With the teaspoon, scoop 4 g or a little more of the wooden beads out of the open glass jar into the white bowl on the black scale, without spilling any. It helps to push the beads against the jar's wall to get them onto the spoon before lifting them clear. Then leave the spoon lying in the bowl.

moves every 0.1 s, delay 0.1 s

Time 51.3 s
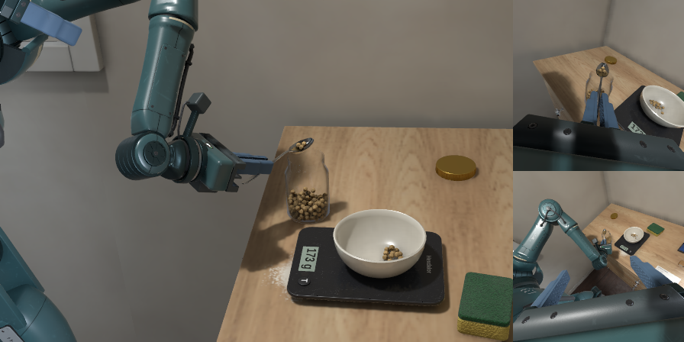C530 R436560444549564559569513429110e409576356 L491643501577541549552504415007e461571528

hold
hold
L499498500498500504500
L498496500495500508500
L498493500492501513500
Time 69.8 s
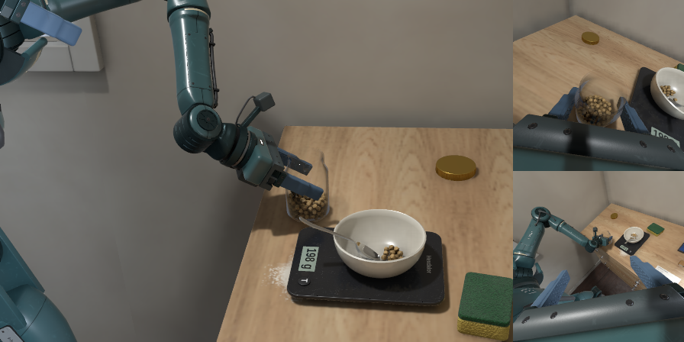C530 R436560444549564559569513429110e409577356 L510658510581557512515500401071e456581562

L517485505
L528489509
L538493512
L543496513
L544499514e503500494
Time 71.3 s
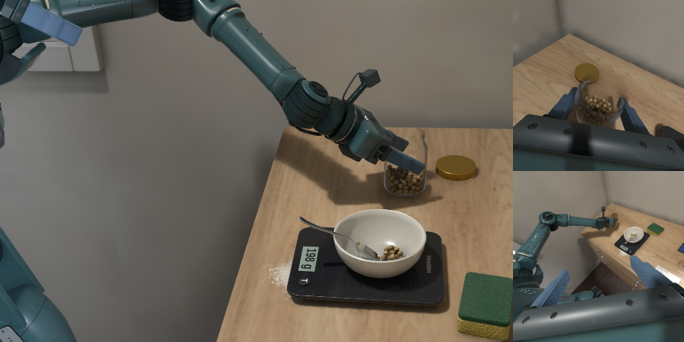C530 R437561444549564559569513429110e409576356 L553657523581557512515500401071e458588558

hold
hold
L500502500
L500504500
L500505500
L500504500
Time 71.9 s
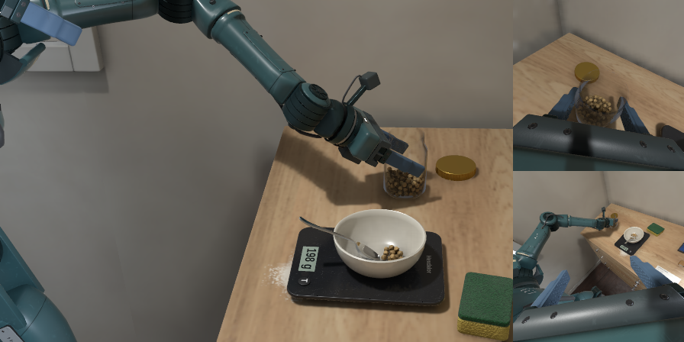C530 R436561444549564559569513429110e409576356 L553658523581557512515500401071e458589558

L500500500
hold
hold
hold
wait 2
L500500500500500500526
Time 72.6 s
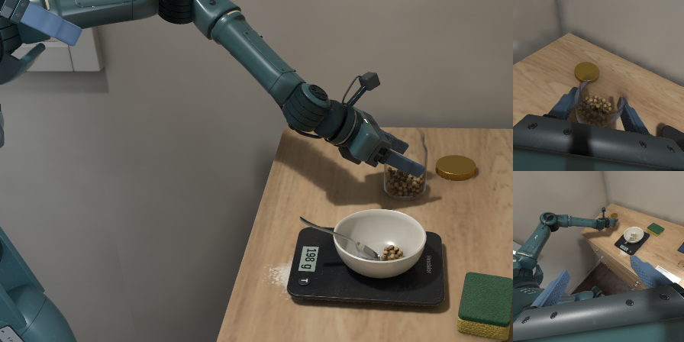C530 R436561443549564559569513429110e409576356 L553658523581557512515500401071e458589558

hold
hold
hold
hold
hold
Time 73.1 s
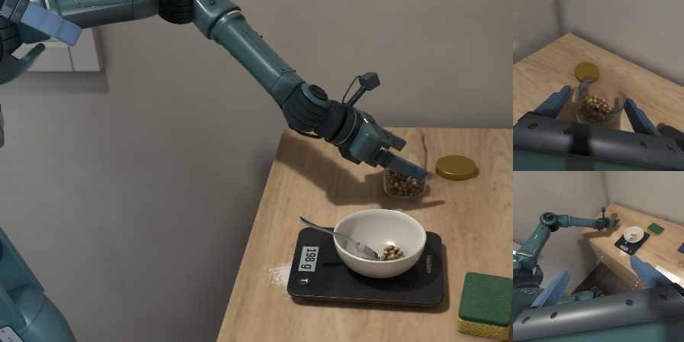C530 R436560444549564559569513429110e409576356 L553658523581557512515500401097e458589558

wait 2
L494494499
L487487498500500500506
L478479497
L472474496500500500509
L471467496e489477519
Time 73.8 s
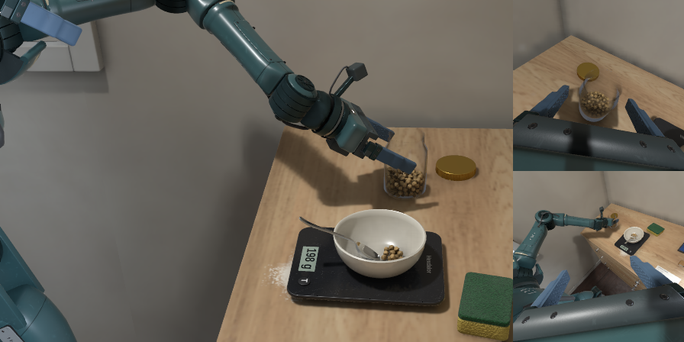C530 R436560444549564560569513429110e409576356 L546652522581557512515500401106e457586562

L472463496e488474517
L477461496
L483464497
L489470498
L493480499
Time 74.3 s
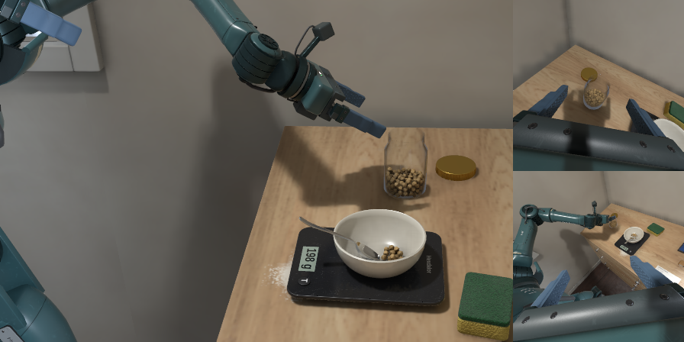C530 R436560444549564560569513429110e409577356 L534634520581557512515500401107e451575571

L497490499
L499496500
L500500500
hold
hold
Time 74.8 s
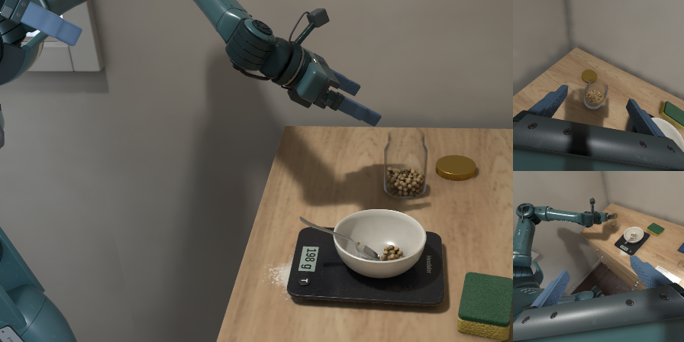C530 R436560444549564559569513429110e409576356 L533629520581557512515500401107e449572573

hold
hold
hold
hold
hold
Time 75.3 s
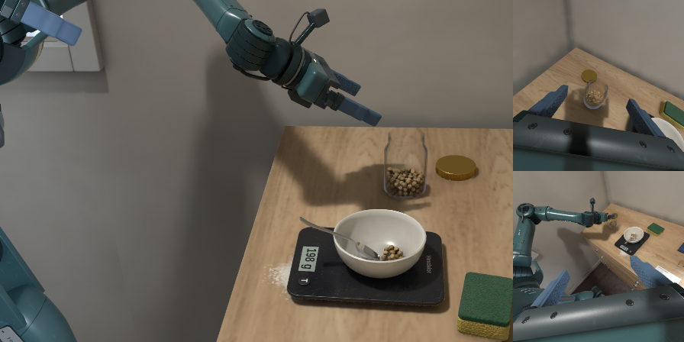C530 R436560444549564559569513429110e409576356 L533630520581557512515500401107e450572573

done
